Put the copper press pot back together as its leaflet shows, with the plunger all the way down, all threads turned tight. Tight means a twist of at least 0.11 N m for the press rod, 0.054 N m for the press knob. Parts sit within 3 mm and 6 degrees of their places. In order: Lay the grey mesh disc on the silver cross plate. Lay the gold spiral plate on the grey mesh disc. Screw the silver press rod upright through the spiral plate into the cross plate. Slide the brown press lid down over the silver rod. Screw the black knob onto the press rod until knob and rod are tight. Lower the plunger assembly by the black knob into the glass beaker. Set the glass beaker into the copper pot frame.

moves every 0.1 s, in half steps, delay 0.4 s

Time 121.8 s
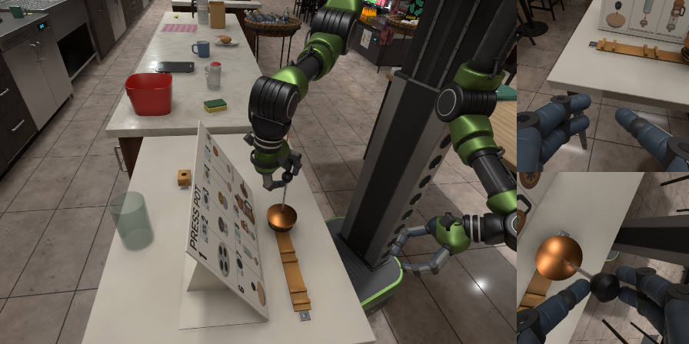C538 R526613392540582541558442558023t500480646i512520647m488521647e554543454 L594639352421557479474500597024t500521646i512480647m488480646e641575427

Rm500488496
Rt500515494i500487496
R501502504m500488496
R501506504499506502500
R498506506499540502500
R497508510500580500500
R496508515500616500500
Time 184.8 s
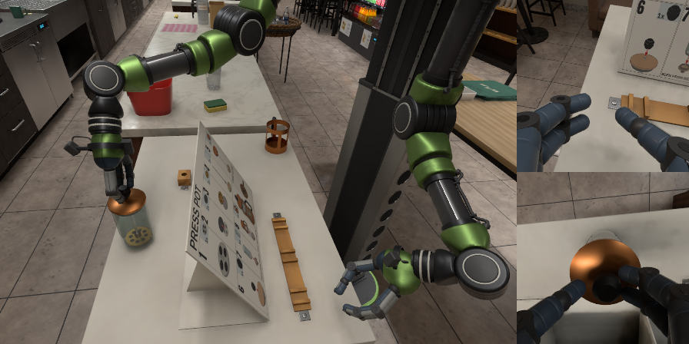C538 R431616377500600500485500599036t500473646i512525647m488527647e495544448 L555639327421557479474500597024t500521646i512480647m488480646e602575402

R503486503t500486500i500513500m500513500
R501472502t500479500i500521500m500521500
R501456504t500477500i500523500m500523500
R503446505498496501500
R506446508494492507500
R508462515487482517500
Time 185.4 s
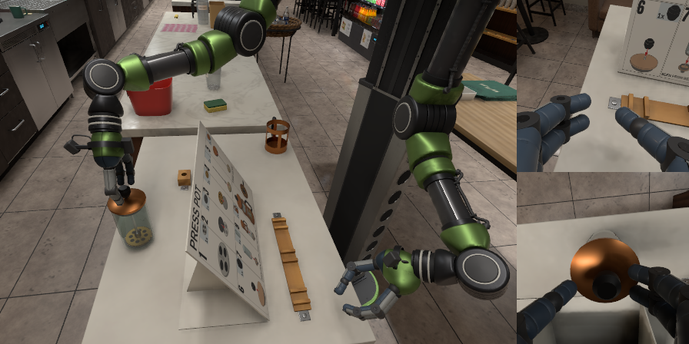C538 R431614377500600500485500599063t500459646i512539647m488540647e495544448 L555639327421557479474500597024t500521646i512480647m488480646e602575402

R512482522480472528500
R516508532472458540500
R520526539466448548500
R522540541460442553500
R522546541457440556500
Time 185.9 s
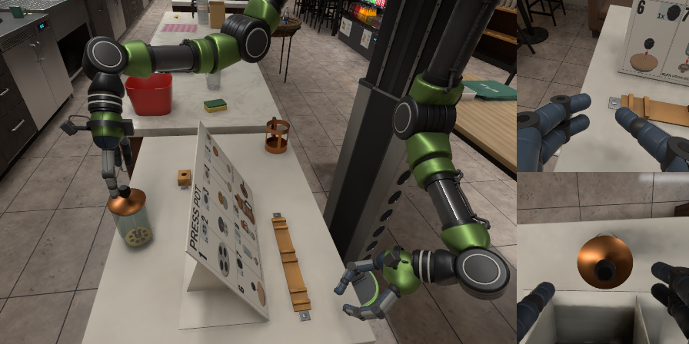C538 R432605378493600494478504597095t500443646i512555647m488556647e498549451 L555639327421557479474500597024t500521646i512480647m488480646e602575402

R520548541455440556500
R520548541457440556500
R516544538460446553500
R514538533464452546500
R510526524474464534500
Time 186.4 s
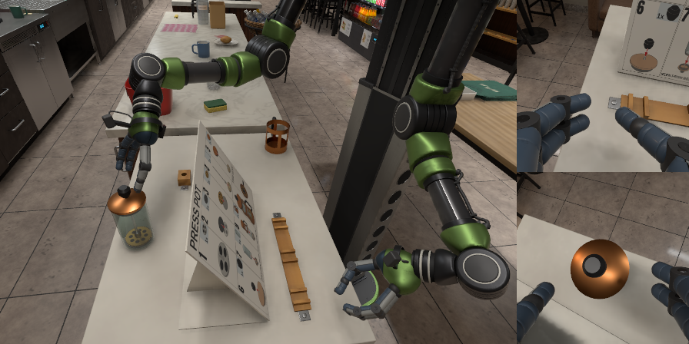C538 R435612385466585459437513577095t500443646i512556647m488556647e513564468 L555639327421557479474500597024t500521646i512480647m488480646e602575402

R508516517483476524500
hold
R503504505496494505500
hold
hold
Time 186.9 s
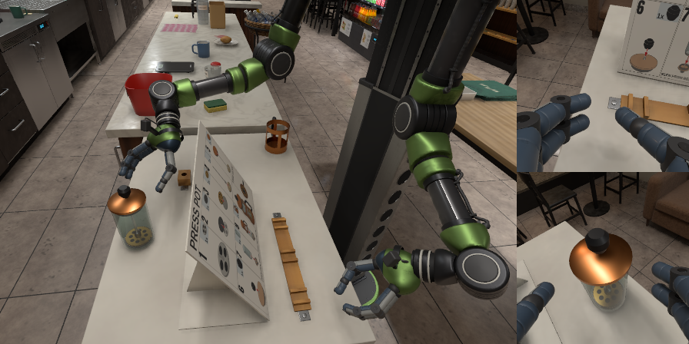C538 R438620391463555425411501545095t500443646i512556647m488556647e519569478 L555639327421557479474500597024t500521646i512480647m488480646e602575402

hold
R499502496
R495508488
R489514478
R487520471
R484522467
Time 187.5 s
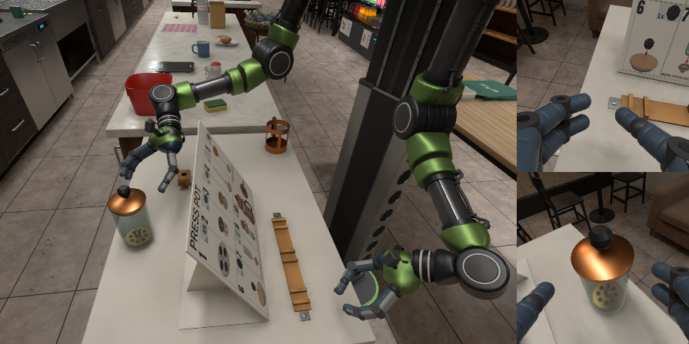C538 R438621392464553423410500543095t500443646i512556647m488556647e518568478 L555639327421557479474500597024t500521646i512480647m488480646e602575402

R484524467
R486522467
R487520471
R490516476
R491512481
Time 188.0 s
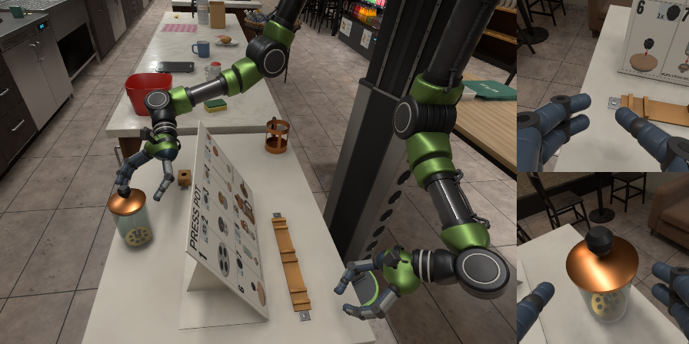C538 R436624387464553423410500543095t500443646i512556647m488556647e513566474 L555639327421557479474500597024t500521646i512480647m488480646e602575402

R496508486
R496504491
hold
R500500500
hold
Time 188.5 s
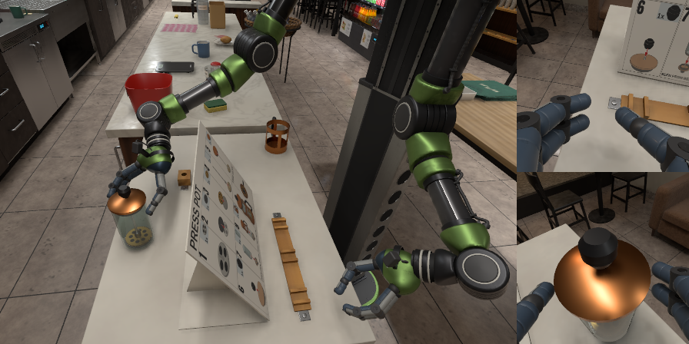C538 R432629380464553423410500543095t500443646i512556647m488556647e503559467 L555639327421557479474500597024t500521646i512480647m488480646e602575402

hold
hold
Rt500505500i500496500m500496500
hold
Rm500496500
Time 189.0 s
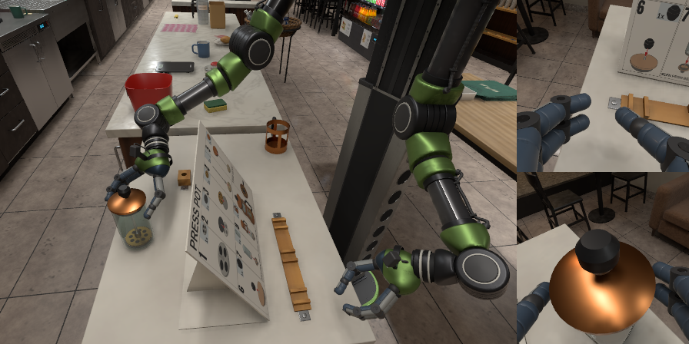C538 R432630379464553423410500543095t500443646i512556647m488556647e502558466 L555639327421557479474500597024t500521646i512480647m488480646e602575402

Rt500505500i500496500m500495500
Rt500505500i500496500m500495500
Rt500505500i500496500m500495500
Rt500505500i500496500m500495500
Rt500505500i500496500m500495500
Rt500499500i500496500m500495500
Rt500499500i500495500m500501500
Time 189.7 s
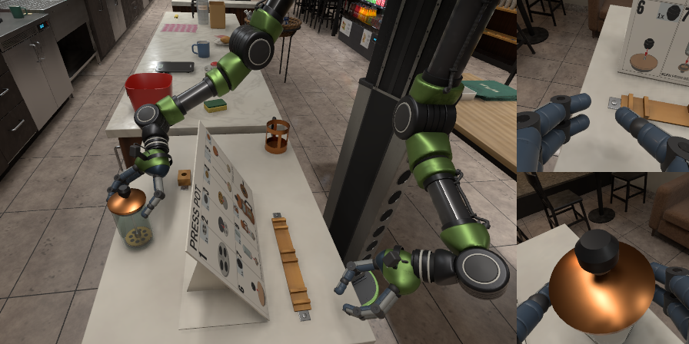C538 R432630379464553423410500543081t500451646i512550647m488549647e502558466 L555639327421557479474500597024t500521646i512480647m488480646e602575402

Rt500504500i500498500m500498500
Rt500513499i500494500m500492500
Rt500521498i500488499m500485499
Rt500522497i500485499m500483499
Rt500522497i500483498m500482498
hold
Rm500481498
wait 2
R501490502
R501478502
R501460502
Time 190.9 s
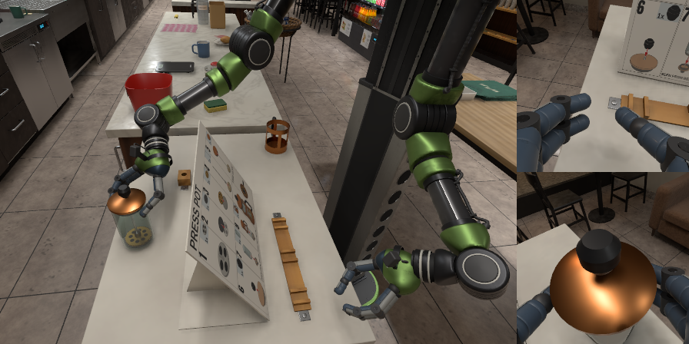C538 R432630379464553423410500543073t500455645i512545647m488546647e502558466 L555639327421557479474500597024t500521646i512480647m488480646e602575402

R504442501
R509420505
R517406507
R531392509
R544382512
R556372514
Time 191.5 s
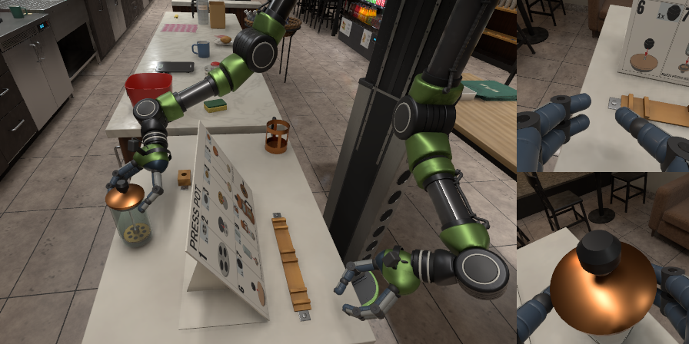C538 R432623379464553424410500543073t500455645i512545647m488546647e508562469 L555639327421557479474500597024t500521646i512480647m488480646e602575402

R562366517
R566364516
R566362516
R566364516
R565364518
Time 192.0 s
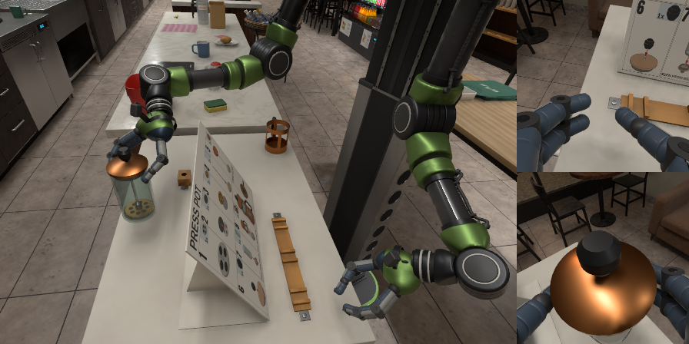C538 R439601380464554424410500543073t500455645i512545647m488546647e518568474 L555639327421557479474500597024t500521646i512480647m488480646e602575402

R568362517
R568364517
R568372517
R570388518
R574428519
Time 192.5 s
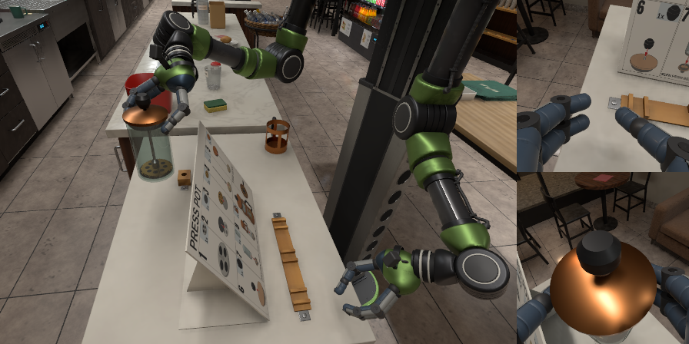C538 R453572384464554424410500543073t500455645i512545647m488546647e526571478 L555639327421557479474500597024t500521646i512480647m488480646e602575402

R578474520
R583532523
R587572524
R590598525
R590608525
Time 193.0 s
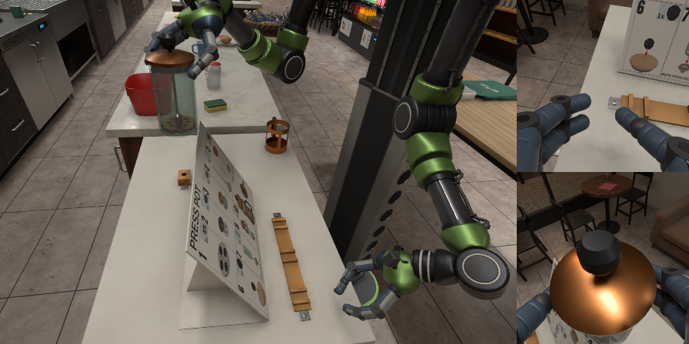C538 R468546388464553424410500543073t500455645i512545647m488546647e527571477 L555639327421557479474500597024t500521646i512480647m488480646e602575402

R590612525
R589612525
R585604524
R575592521
R557568518
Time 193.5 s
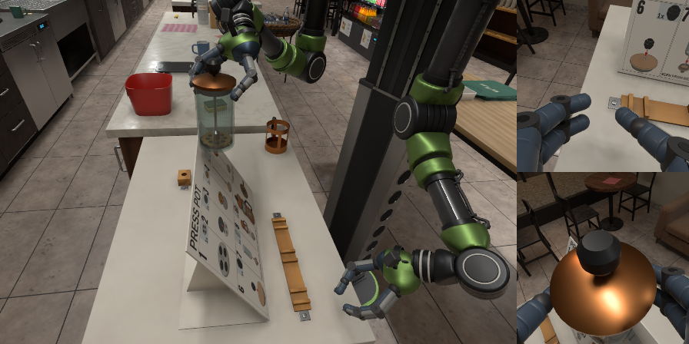C538 R487562392464553423410500543073t500455645i512545647m488546647e548575492 L555639327421557479474500597024t500521646i512480647m488480646e602575402

R540546513
R523524508
hold
hold
hold
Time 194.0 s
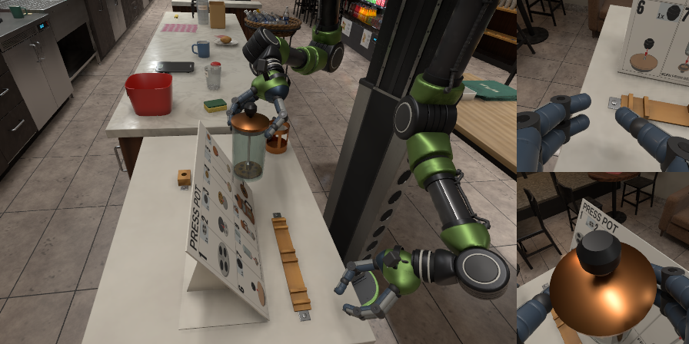C538 R506585397464553423410500543073t500455645i512545647m488546647e566571512 L555639327421557479474500597024t500521646i512480647m488480646e602575402

hold
B492497500
B479492500
B466486500
B456482501
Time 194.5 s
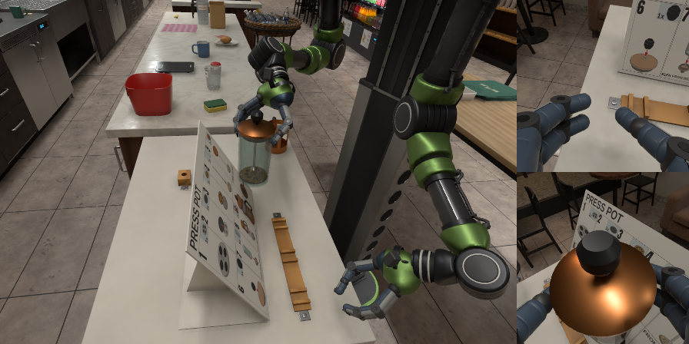C538 R507587397464553423410500543073t500455645i512545647m488546647e567571513 L555639327421557479474500597024t500521646i512480647m488480646e602575402

B449480501
B447480500
B451481500
B460484500
B472489500
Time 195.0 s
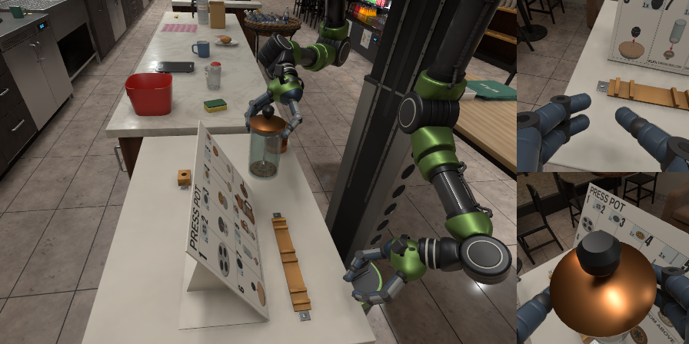C538 R516588408464553423409500543073t500455645i512545647m488546647e576571525 L564639338421557479474500597024t500521646i512480647m488480646e611575414

B485495500
B495498495
B497498483
B493496466
B488493451
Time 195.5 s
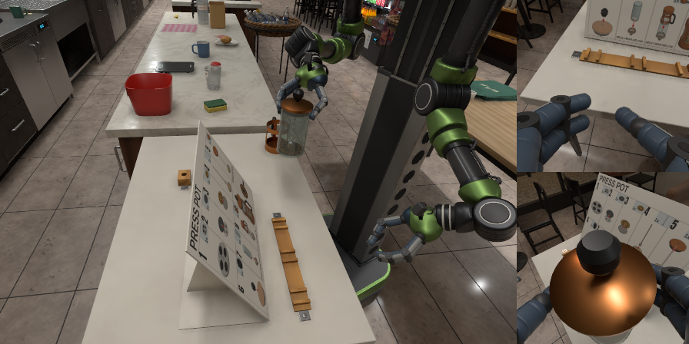C538 R534587430464553423409500543073t500455645i512545647m488546647e592571544 L582638360421557478474501597024t500521646i512480647m488480646e628575433

B485491441
B484491436
B484492436
B486492442
B489494452
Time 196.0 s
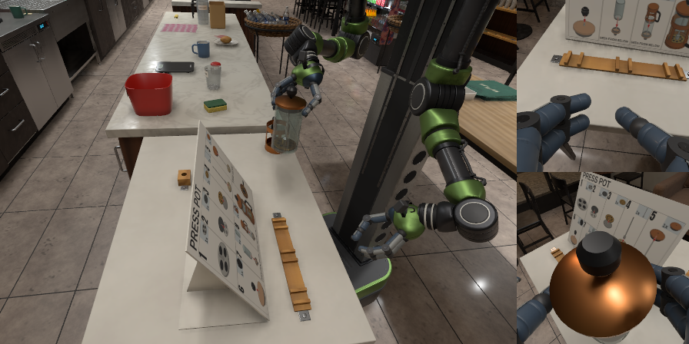C538 R530588439457554427414500551073t500455645i512545647m488546647e600571550 L571640365419557486483500599024t500521646i512480647m488480646e626575436

B492496466
B496498483
hold
hold
hold
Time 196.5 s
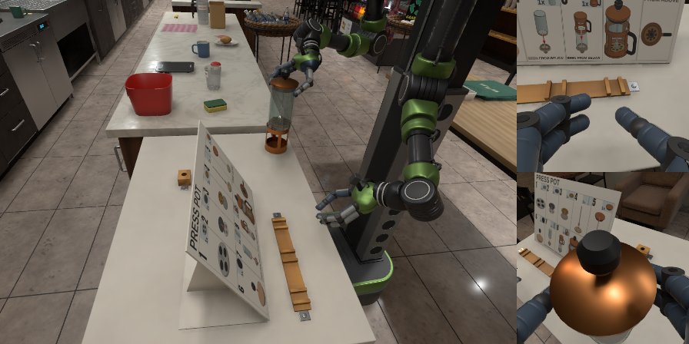C538 R529587470442553438427500569073t500455645i512545647m488546647e621571560 L552639388418557504506501600024t500521646i512480647m488480646e620575444

hold
hold
R496502507500506500500
R486512513500512500500
R471526523500524500500
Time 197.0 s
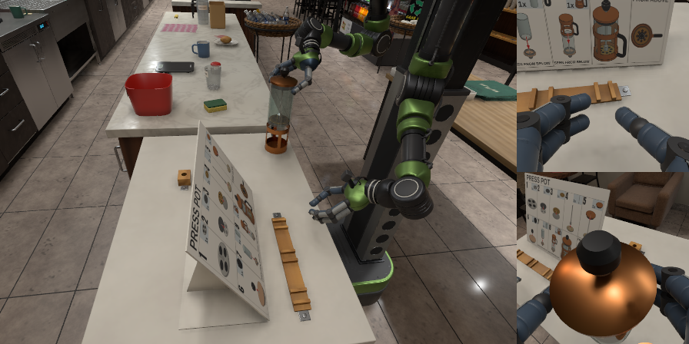C538 R528587472440553440430500571073t500455645i512545647m488546647e623571561 L549639390418557507509500600024t500521646i512480647m488480646e619575445

R456536531499532502500
R447544535499538502500
R446544537499540502500
R456536531500534500500
R471522523500524500500
